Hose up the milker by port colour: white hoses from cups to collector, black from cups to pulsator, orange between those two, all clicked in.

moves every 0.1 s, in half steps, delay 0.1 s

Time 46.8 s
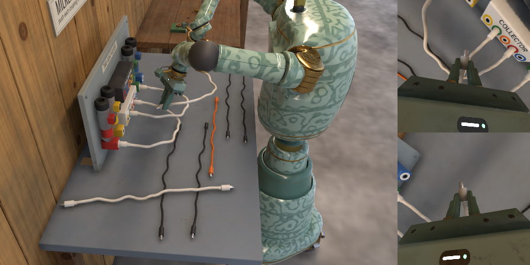C540 R482716635465591524557500582017e534635678 L466717553461591484464501593017e506635500

R434506463500444500500 L460508601502548501500
R433512458499444502500 L461512605502548501500
R437516461499448502500 L463520597502544501500
R445516468498458499500 L466526582502536501500
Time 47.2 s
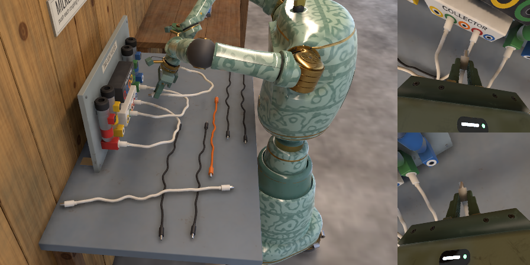C540 R468719627458590509520499598017e530638674 L458720575458591498498501600017e505641514

R457516478498472499500 L468534555502524501500
R466514487500486500500 L473540527502512501500
R477510495 L478536510
R486506498 L485526502
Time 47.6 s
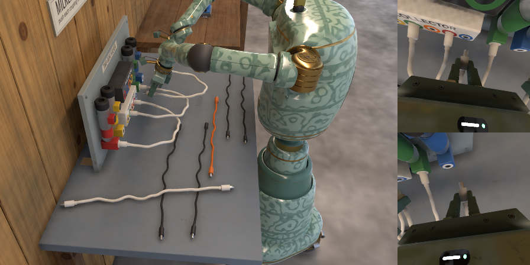C540 R460722624458591503507500600017e527641671 L451727583458591504509500600017e505650521

R494502500 L494514500
R497500501 L498504499
hold
L503500499
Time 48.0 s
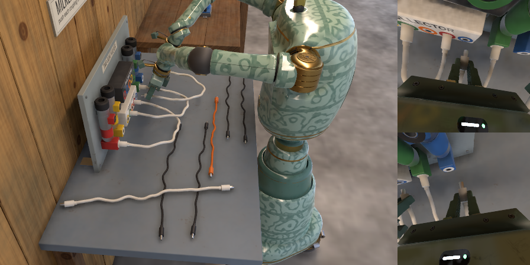C540 R459722624458590503507500600017e526642670 L450729583458591504509500600017e505652522

hold
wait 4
R504498499
hold
hold
